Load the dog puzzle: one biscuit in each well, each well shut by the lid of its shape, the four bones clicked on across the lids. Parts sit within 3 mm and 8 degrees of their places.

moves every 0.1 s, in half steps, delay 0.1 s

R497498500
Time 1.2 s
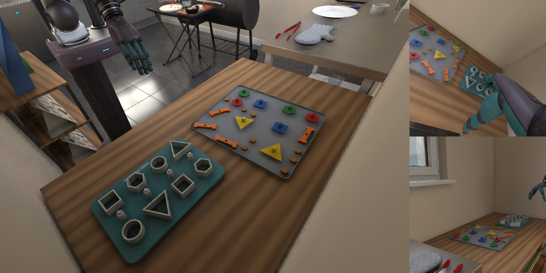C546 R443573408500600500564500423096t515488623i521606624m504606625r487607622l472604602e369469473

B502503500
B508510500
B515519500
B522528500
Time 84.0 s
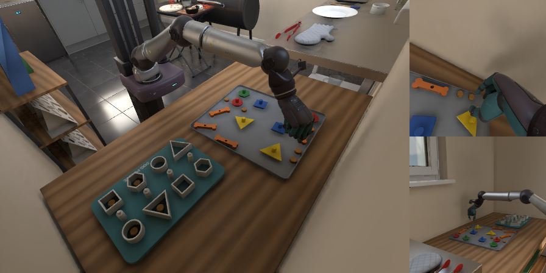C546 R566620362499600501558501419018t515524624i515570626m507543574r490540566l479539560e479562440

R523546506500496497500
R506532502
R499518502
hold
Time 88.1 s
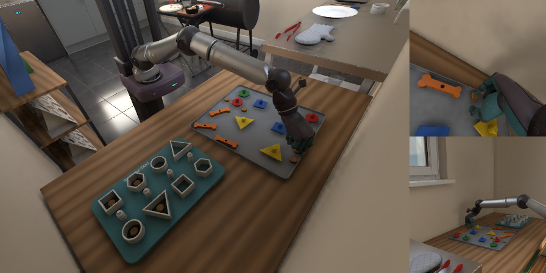C546 R570635363501600500560500420018t515524624i515570626m507543574r490540566l479539560e483570440

R481500523
R483500517
R487496511
R495488504
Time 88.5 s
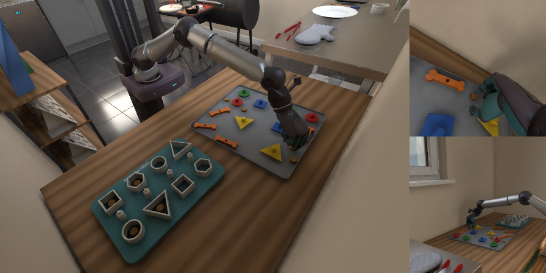C546 R568635367501600500560500420018t515524624i515570626m507543574r490540566l479539560e482564443

R502482494
R510478485
R510482483
R506488487
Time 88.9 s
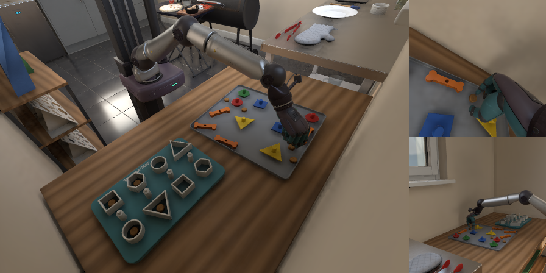C546 R568633366500600500560500420018t515524624i515570626m507543574r490540566l479539560e482564442

hold
hold
hold
R498514499
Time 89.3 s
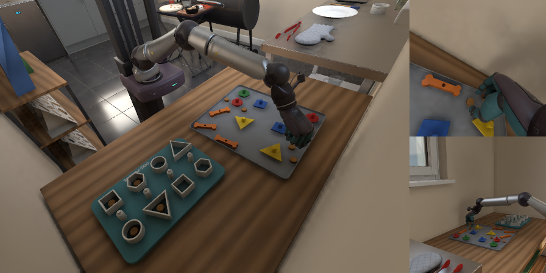C546 R569631365500600500560500420018t515524624i515570626m507543574r490540566l479539560e482566441

R497528498
R496534499
R496526499
R497514500
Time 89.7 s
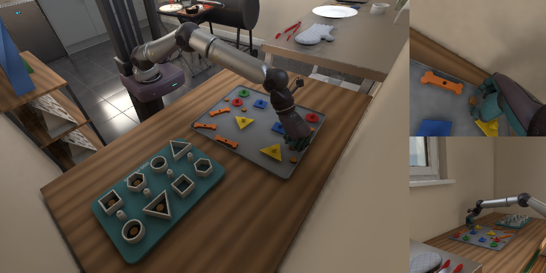C546 R569635364500600501560500420018t515524624i515570626m507543574r490540566l479539560e483568441

hold
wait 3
R497500505t500504500i501494500
Ri500494500
R495500507t500504500
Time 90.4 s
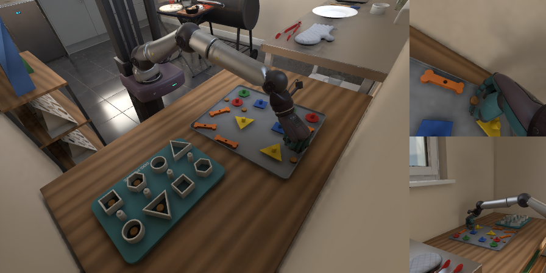C546 R569637364501600500560500420018t515524624i515570626m507543574r490540566l479539560e483568441

Rt500504500i501494500
Rt500504500i501493500
R497498500t500504500
R496480499t500502499i500495498
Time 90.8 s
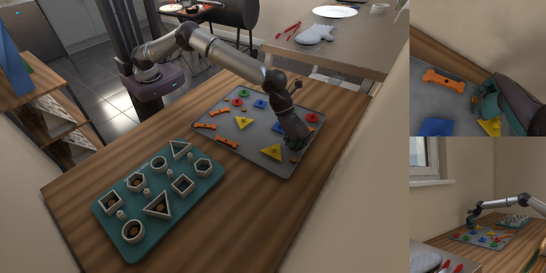C546 R569637365501600500560500420010t515529624i515565626m507543574r490540566l479539560e483567441

R491458499t500507498i501491497m500500498r500500498l500501498
R473426490t501512496i502488495m500500497r500500497l501500497
R451412483500502500500i502490497
R420418471t501513497i502489497m500500497r500500497l501500497
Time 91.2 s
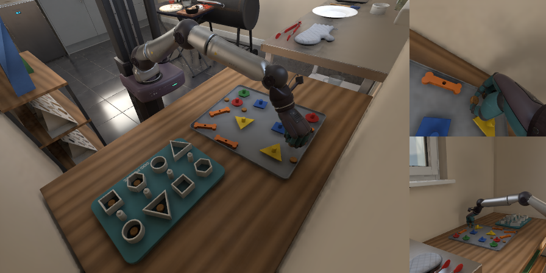C546 R568631365500600500560500420009t515529624i515562625m507544573r490540565l479539558e481564441

R399436463500504500500m500500497r500500497
R380458454500506500500m500500497l500500497
R374474453502506501500i502488496m500500497r500500497l500500498
R371488453502506501500
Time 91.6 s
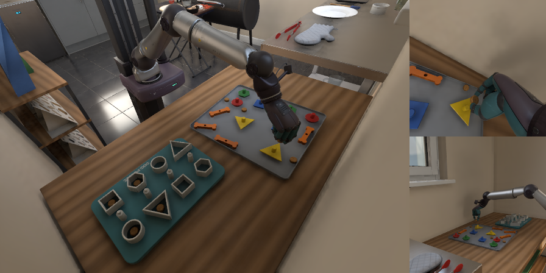C546 R554620359500600500559500419008t515530624i516562626m507544569r490540561l479539555e471552441

R370494452500506500500t501511497m500500497r500501497l500501498
R370498452500506500500
R370498452500506500500m500500497l500501498
R371498453500506500500r499501498
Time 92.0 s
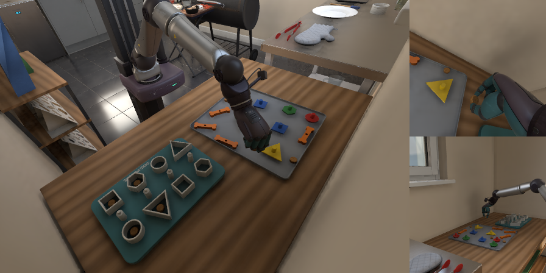C546 R529618349500600500555500417008t515530624i516562626m507544566r490541558l479540553e459544439

R370498452500506500500
R370498452500506500500m500501498l500501499
R371500450500506500500
R373498451500506500500r500502499
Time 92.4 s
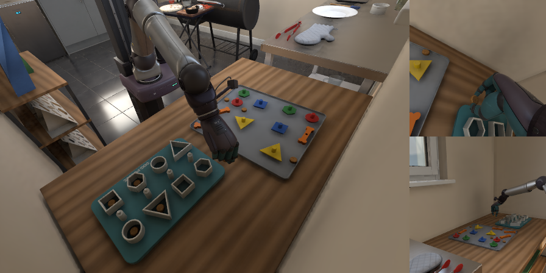C546 R506618340500600500552500415009t515530624i516562626m507544564r490541556l478541551e447540436

R376498454500508500500
R387502459
R405506467500506500500
R435514478500506500500
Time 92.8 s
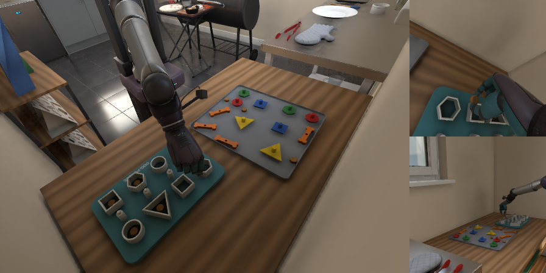C546 R484618331500600500548500412009t515530624i516562626m507545562r490543556l478541551e436540432

R462518488
R483518496
R496516499
R499510502
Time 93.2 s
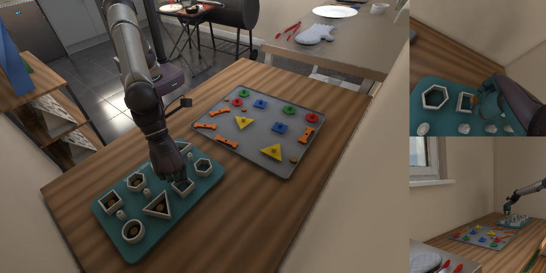C546 R475621328500600500546500411009t515530624i516562626m507545562r490543556l478541551e432541430

R500508503
Rt503512497i501488497
hold
R499498502
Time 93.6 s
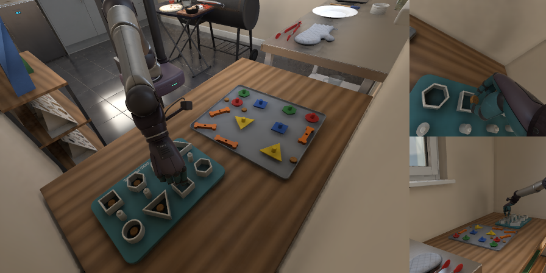C546 R475623328500600500546500411009t516530624i516562626m507545562r490543556l478541551e432541430

hold
Rt500512497
hold
hold
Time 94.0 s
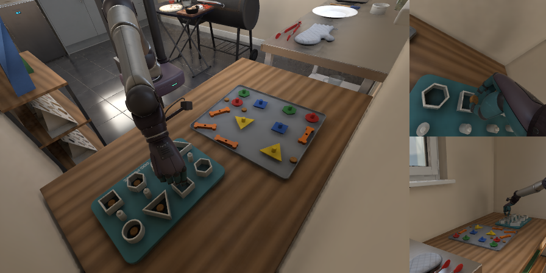C546 R475623328500600500546500411009t518530624i515562626m507545562r490543556l478541551e432541430

R502498501
hold
hold
R500498503
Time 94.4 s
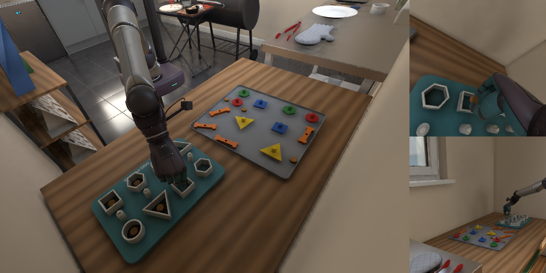C546 R475623328500600500546500411009t517530624i515562626m507545562r490543556l478541551e433541430

Rt499511497
hold
hold
R499510502
R499518502
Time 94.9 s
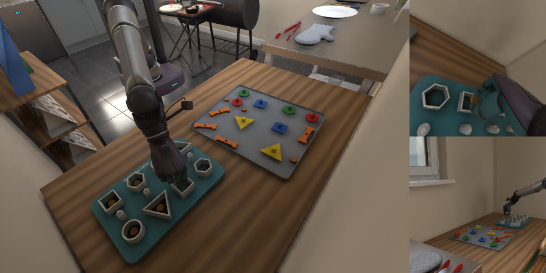C546 R475623328500600500546500411009t516530624i515563626m507545562r490543556l478541551e433541430

R499522502
R499516502
hold
hold
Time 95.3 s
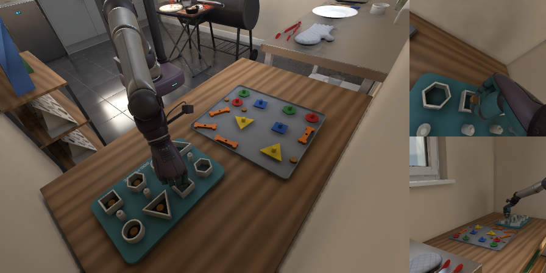C546 R475626328500600500546500411009t516530624i515563626m507545562r490543556l478541551e433542429

R499500502
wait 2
Rt500506498i501494498
R499496502t501500500i500499500
Rt500498500i500502500
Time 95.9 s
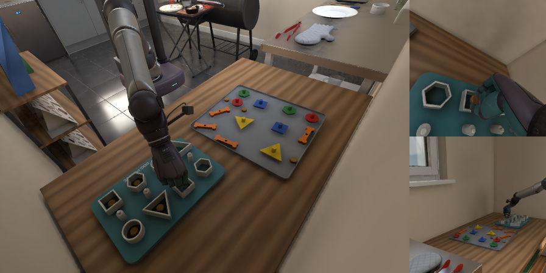C546 R475627328500600500546500411009t516530624i515563626m507545562r490543556l478541551e433542429

Rt500496500i500504500
Rt499493500i500509499m500500502r500499502l500499501
Ri500507499m500499507r500496503l500498505
Rt499498500i499504500m500499509r500499505l500499504
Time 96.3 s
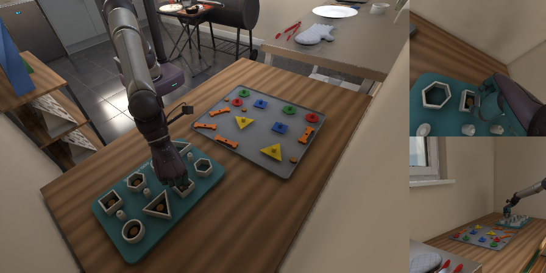C546 R475626328500600500546500411018t516524624i515569626m507545563r490542557l478541551e433542429

Ri499500500m500499508r500499504
Rm499500505r500501505l501499504
R499498502i500498500r500499505l501499504
R499496502m500500502l501499504
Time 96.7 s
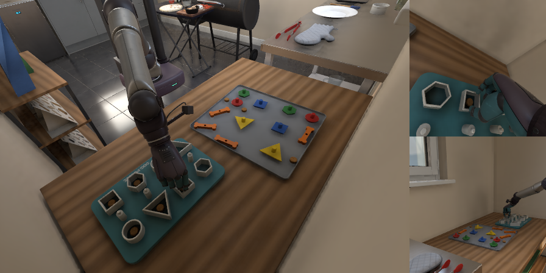C546 R475626328500600500546500411019t515523624i515571626m507543572r490541561l478540556e433542429

Rr500500502
Rm500500501r500500501
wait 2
R503478502
R513458506
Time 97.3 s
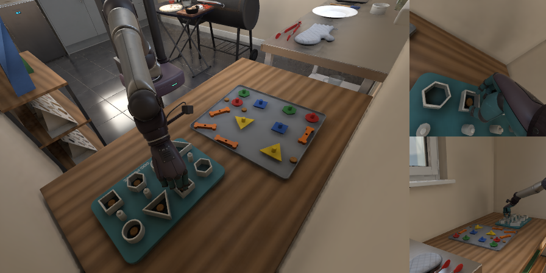C546 R475626328500600500546500411018t515523624i515570626m506543574r490540566l479539559e433542429

R544446514
R576450524
R601464530
R609480533
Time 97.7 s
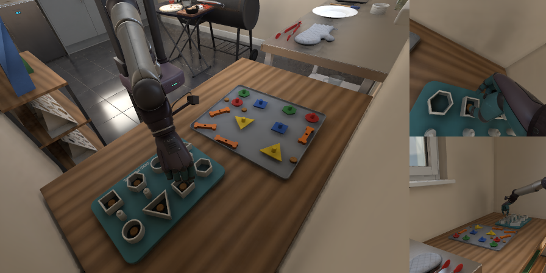C546 R482618330501600500546500411018t515523624i515570626m506543574r490540566l479539559e436540432

R613492534
R615498535499500502500
R616498533
R617498536
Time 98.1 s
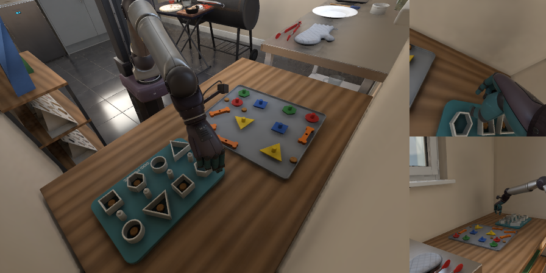C546 R499616335500600500546500411018t515523624i515570626m506543574r490540566l479539559e447542435

R615498535
R615498535
R616498533
R613500534
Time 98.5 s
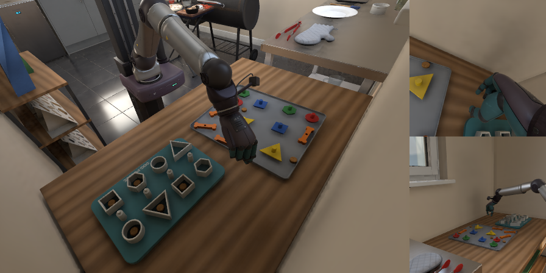C546 R521616341500600500546500411018t515523624i515570626m506543574r490540566l479539559e459546437

R613500534
R613502534
R613510534
R609520533
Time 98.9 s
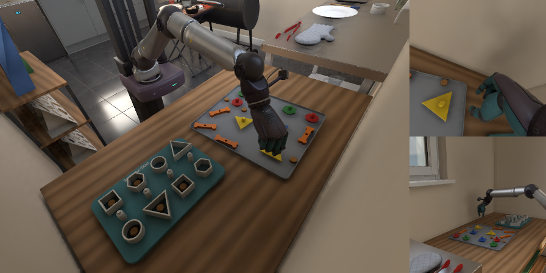C546 R544616348500600500546500411018t515523624i515570626m506543574r490540566l479539559e471555438

R588538528
R564552521
R534550512
R514540505
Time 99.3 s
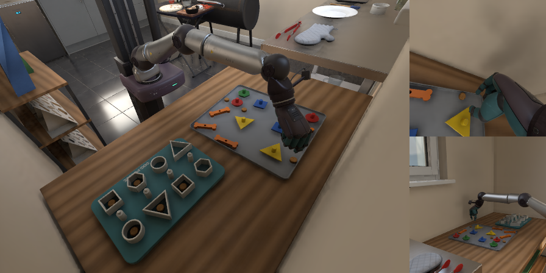C546 R560621353499600500546500411018t515523624i515570626m506543574r490540566l479539559e481570437

R502524501
hold
R497504500
hold
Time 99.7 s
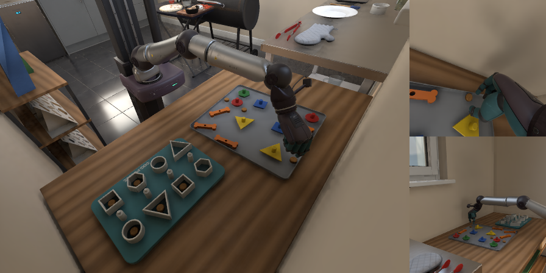C546 R564628354500600500546500411018t515523624i515570626m506543574r490540566l479539559e483573437

hold
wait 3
R494498501
hold
hold
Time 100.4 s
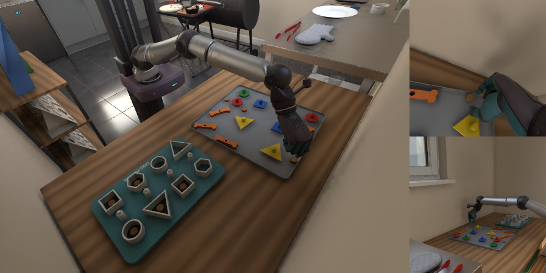C546 R563628354500600500546500411018t515523624i515570626m506543574r490540566l479539559e483573437

hold
R497498500
R497502500
R497508500
R497512500
R497512500
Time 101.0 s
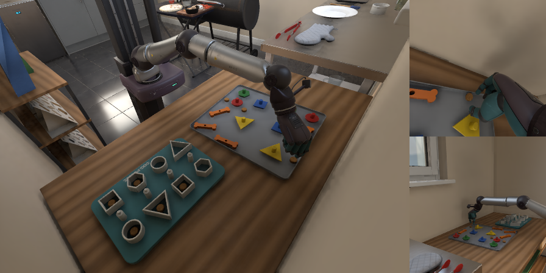C546 R563629353500600500546500411018t515523624i515570626m506543574r490540566l479539559e483573437

R497512500
R494512501
R494512501
R497512500
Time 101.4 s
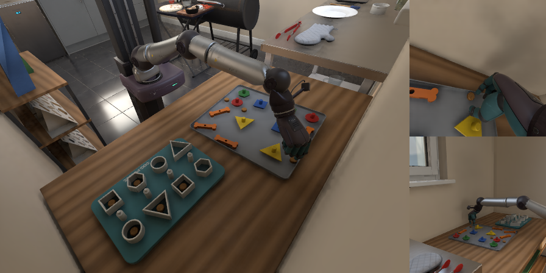C546 R563631353500600500546500411018t515523624i515570626m506543574r490540566l479539559e483573437

R497510500
R497510500
R497508500
R497508500
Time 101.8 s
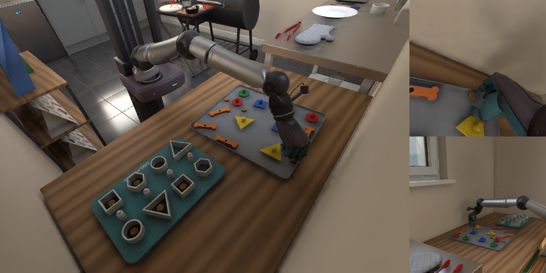C546 R563634353500600500546500411018t515523624i515570626m506543574r490540566l479539559e483573437

R497510500
R497510500
R496512502
R497498500
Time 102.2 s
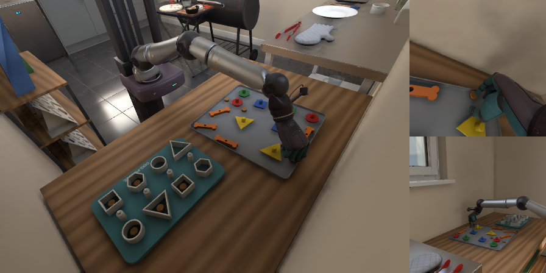C546 R563635353500600500546500411018t515523624i515569626m506543574r490540566l479539559e483574437

R496496502i500501500
hold
hold
hold
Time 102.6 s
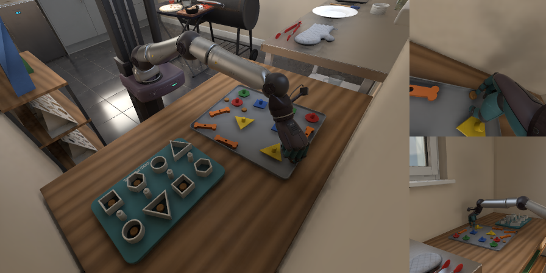C546 R563635353500600500546500411018t515523624i515570626m506543574r490540566l479539559e483574437

hold
R497500500
R498500503
R499500519
R500500534
R503500551
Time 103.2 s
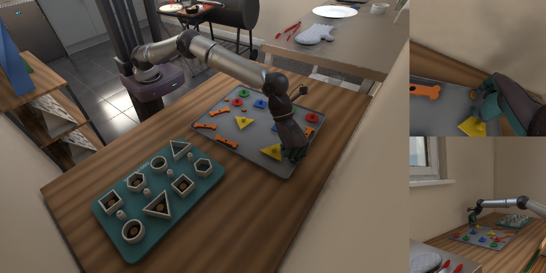C546 R563635355500600500546500411019t515523624i515571626m506543574r490540566l479539559e483573438

R504500557
R503500551i501499499
R501498537
R500492517
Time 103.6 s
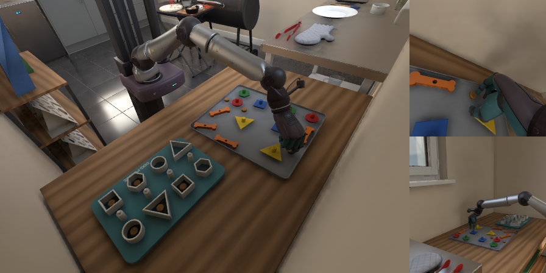C546 R564635363500600500546500411019t515523624i515570625m506543574r490540566l479539559e484565445

R503484502i500499500
R509480487
R512480479i499500501
R510486483
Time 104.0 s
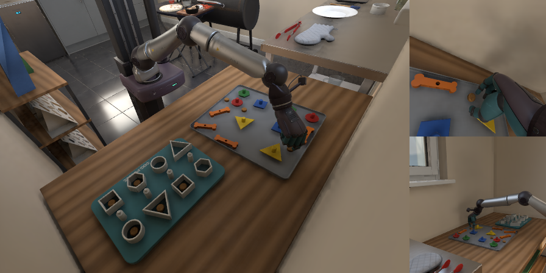C546 R565633365500600500546500411018t515523624i516569625m506543574r490540566l479539559e484564445

R505490489
hold
R498496499
hold
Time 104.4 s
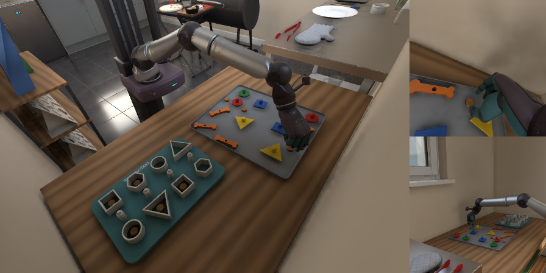C546 R567632362500600500546500411018t515523624i515570626m506543574r490540566l479539559e485568443

hold
R499514504
R500528507
R500534507
R498526503
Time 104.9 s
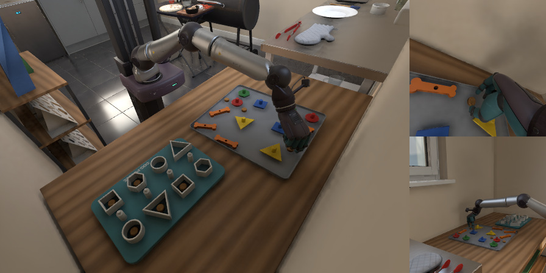C546 R567635363500600500546500411018t515523624i515570626m506543574r490540566l479539559e485569443

hold
R497504500
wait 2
Rt500505500i500494500
hold
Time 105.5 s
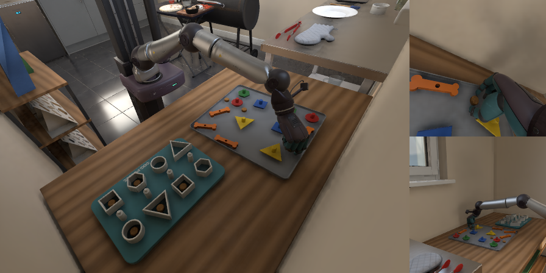C546 R567637363500600500546500411018t515523624i515570626m506543574r490540566l479539559e486570443

Rt500505500i500494500
Rt500505500i501493500
Ri501493500
Rt499500500i500496499
